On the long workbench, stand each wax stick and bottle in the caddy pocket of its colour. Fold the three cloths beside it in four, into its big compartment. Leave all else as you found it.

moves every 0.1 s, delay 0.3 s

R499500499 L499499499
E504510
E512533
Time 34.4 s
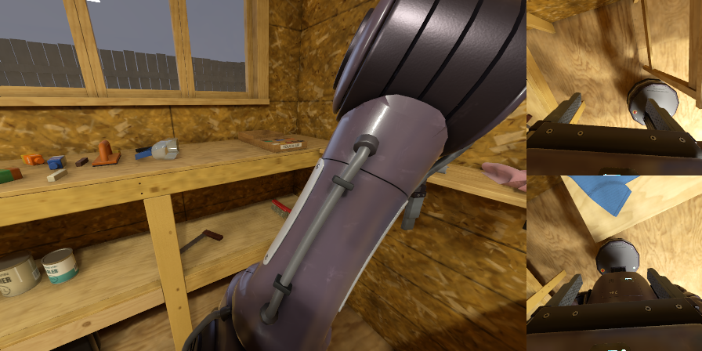C519 R563513243500600500518500402110e539491167 L570558355500600500518500402110e526494290 E580519

R499499498 E520557
E524568
E520557
hold
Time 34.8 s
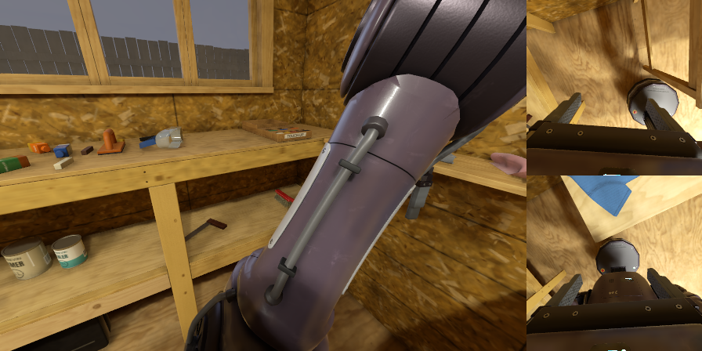C523 R563512241500600500515500401110e537489167 L573557353500600500515500401110e528492290 E581524

hold
hold
hold
hold
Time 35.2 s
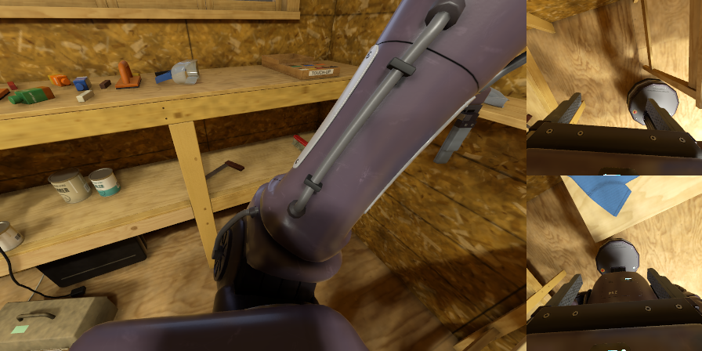C536 R564507238500600500507500400110e532484165 L583552349500600500507500400110e533488289 E586537

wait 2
R499499499 L499498499
R499496499e501497501 L499496499e501497501
R499493499e501493501 L499492499e502493500
R499489499e501489501 L499489499e502490500
R499486499e501486501 L499485499e501487500
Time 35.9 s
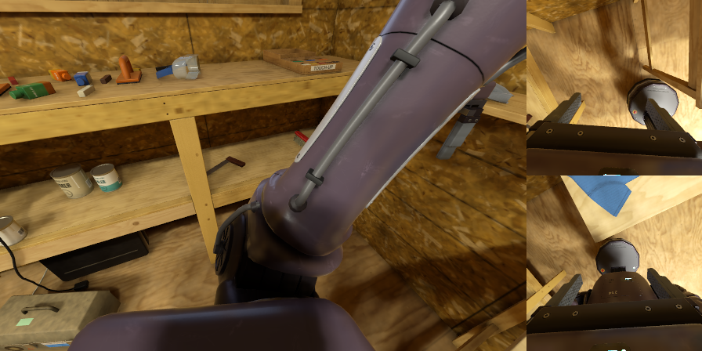C537 R564507238500600500507500400110e532484165 L584552348500600500507500400110e533487289 E586537

R499483499e501483501 L499482498e501483501
R498480498e501481501 L499479499e501481501
R498476498e502480501 L499476499e500480503
R499473499e503480502 L499473499e497479505
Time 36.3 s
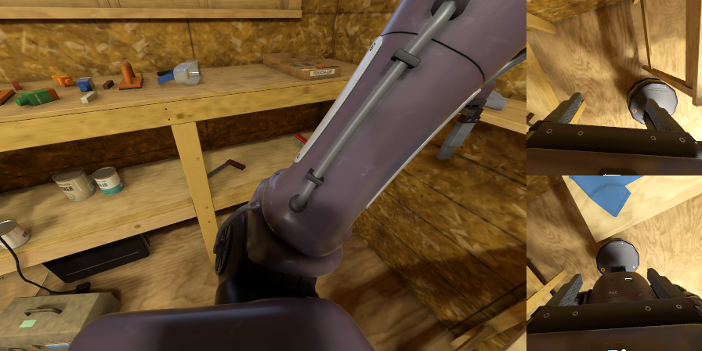C537 R564507238500600500507500400110e532485166 L584552348500600500507500400110e533488289 E586537

R499476499e502480502 L499475499e498479504
R499479499e502480501 L499479499e501480501
R499479499e501480501 L499479499e501480501
R499479498e501480501 L499478499e501480501
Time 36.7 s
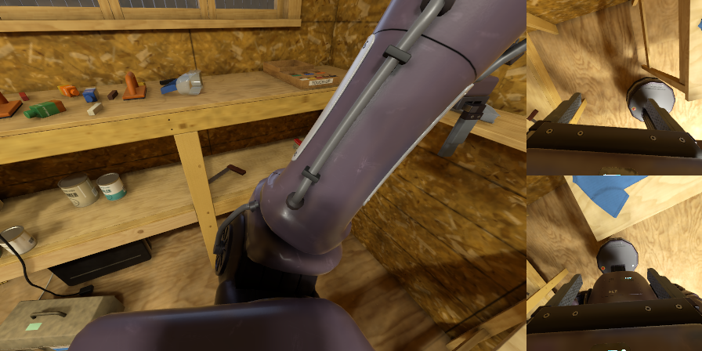C537 R564505238500600500507500400110e532485166 L584550348500600500507500400110e532488290 E586537

R499479498e501480501 L499478499e501480501
R499480499e502480501 L499480499e502481500
R498480499e502480501 L499480498e502481500
R499479499e501480501 L499478498e501480501
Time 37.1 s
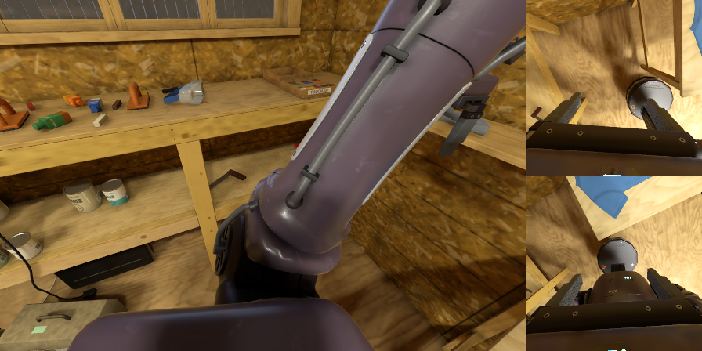C537 R564505238500600500507500400110e532485166 L584550348500600500507500400110e532488290 E586537

R499479498e501480501 L499479499e501480501
R498479498e501480501 L498478499e501480502
R498479499e501480501 L499479499e501480501
R499480499e502480501 L499480499e502480500
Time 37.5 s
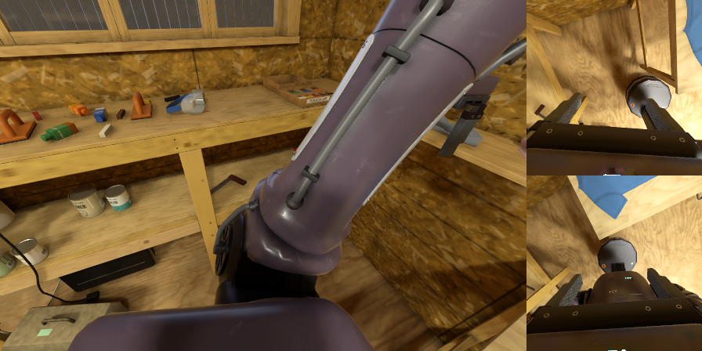C537 R564505238500600500507500400110e532485166 L584550348500600500507500400110e532488290 E586537

R499480499e502480501 L499479499e502480501
R499478498e501480501 L499477499e500480502
R499478498e501480501 L499478498e501480502
R499480499e502480501 L498480498e502481500
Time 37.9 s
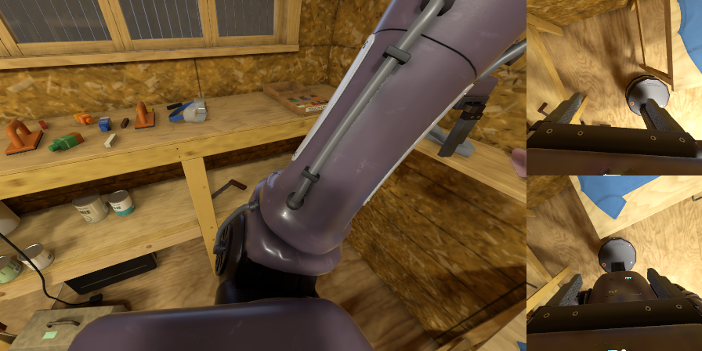C537 R564505238500600500507500400110e532485166 L584550348500600500507500400110e532488289 E586537

R499480499e502480501 L498479499e501481501
R499480498e502480501 L499479499e501481501
R498479498e502480501 L499479499e501480502
R498479499e502480501 L499479499e501480501
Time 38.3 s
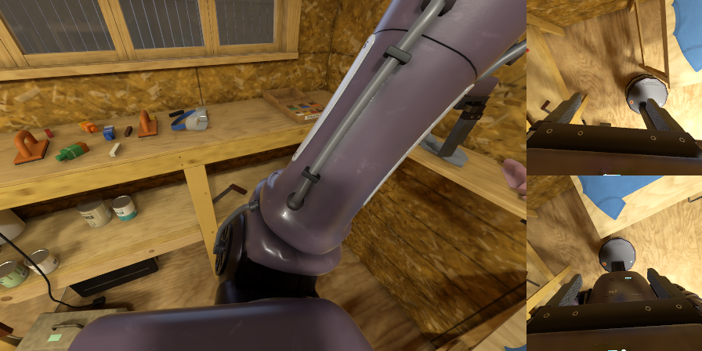C537 R564505238500600500507500400110e532485166 L584550348500600500507500400110e532488289 E586537

R498479499e502480501 L499479499e501480501
R499478499e501480502 L499477498e501480502
R499479498e501480501 L499478498e501480502
R499479498e501480501 L498479499e501480501
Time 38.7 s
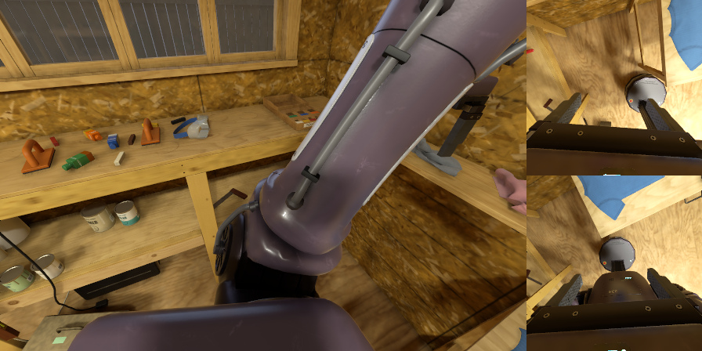C537 R564505238500600500507500400110e532485166 L584550348500600500507500400110e532488290 E586537

R499479498e502480501 L498479499e501480501
R498479499e502480501 L499478499e501480502
R498480499e502480501 L499479498e502480501
R499480498e502480501 L499479498e502481501
